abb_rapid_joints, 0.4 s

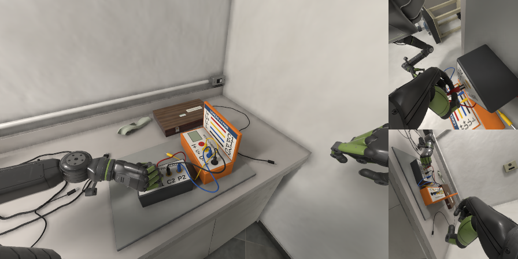R joints 47 46 2 132 -90 94 161, 385 -197 1191, 48 12 -87, 26 93 27, 14, tips 17 27 106, 17 68 108, 6 44 74, -10 40 66, -21 39 60. L joints 102 102 -125 132 147 -29 -167, 361 238 1018, 87 -36 -35, 43 90 12, 2, tips 19 -34 106, 19 -56 108, 7 -45 63, -10 -43 56, -22 -42 51. Torso joints 458. Base. Camera 102 29 1439, 74 26 -63, 33 -94 0
T_ROB_R: MoveAbsJ [46.9,46.3,1.8,131.5,-89.8,94.1,160.5], vmax, fine, tool0;
T_ROB_R: g_MoveTo 13.8;
T_ROB_R: Set_thumb [17.3,26.8,106.3];
T_ROB_R: Set_index [17.2,67.6,107.5];
T_ROB_R: Set_middle [6.3,43.5,74.0];
T_ROB_R: Set_ring [-9.6,40.1,66.3];
T_ROB_R: Set_little [-21.1,38.9,59.6];
T_ROB_L: MoveAbsJ [102.4,102.3,-124.8,131.5,147.3,-29.1,-167.4], vmax, fine, tool0;
T_ROB_L: g_MoveTo 2.0;
T_ROB_L: Set_thumb [18.9,-33.9,106.4];
T_ROB_L: Set_index [18.6,-56.3,108.0];
T_ROB_L: Set_middle [6.8,-45.4,62.7];
T_ROB_L: Set_ring [-10.5,-43.3,56.1];
T_ROB_L: Set_little [-22.4,-42.0,51.0];
Set_torso [458.1];
Set_base [0.0,0.0,0.0];

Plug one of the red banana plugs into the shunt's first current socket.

T_ROB_R: g_MoveTo 14.0;
T_ROB_R: Set_thumb [17.0,26.5,106.7];
T_ROB_R: Set_index [16.8,67.4,107.5];
T_ROB_R: Set_middle [6.3,43.8,73.3];
T_ROB_R: Set_ring [-9.7,40.1,65.5];
T_ROB_R: Set_little [-20.8,38.8,59.7];
T_ROB_L: MoveAbsJ [102.6,102.0,-126.3,131.2,148.2,-28.5,-169.2], vmax, fine, tool0;
T_ROB_L: g_MoveTo 0.0;
T_ROB_L: Set_thumb [18.9,-38.2,104.5];
T_ROB_L: Set_index [19.6,-51.3,105.1];
T_ROB_L: Set_middle [6.8,-45.4,62.8];
T_ROB_L: Set_ring [-10.6,-43.4,56.0];
T_ROB_L: Set_little [-22.0,-41.9,51.1];
